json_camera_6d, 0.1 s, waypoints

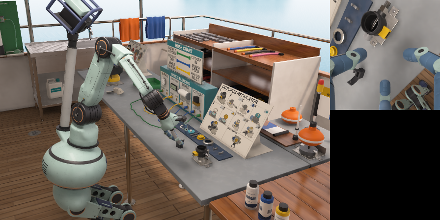R 74 132 1612, 51 71 49, -72 66 -22, 59, tips 0 -38 147, 32 19 146, -33 19 146. Base. Camera 883, 0 -92 -38
{"arm": {"position": [0.074, 0.132, 1.612], "rotation": [0.480, 0.239, -0.844, -0.717, 0.662, -0.220], "gripper": 0.059, "thumb": [0.000, -0.038, 0.147], "index": [0.032, 0.019, 0.146], "middle": [-0.033, 0.019, 0.146]}, "base": [0.000, 0.000, 0.000]}

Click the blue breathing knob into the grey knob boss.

{"arm": {"position": [0.072, 0.123, 1.637], "rotation": [0.798, -0.137, -0.586, -0.353, 0.683, -0.639], "gripper": 0.059, "thumb": [0.000, -0.038, 0.147], "index": [0.032, 0.019, 0.146], "middle": [-0.033, 0.019, 0.146]}, "base": [0.000, 0.000, 0.000]}
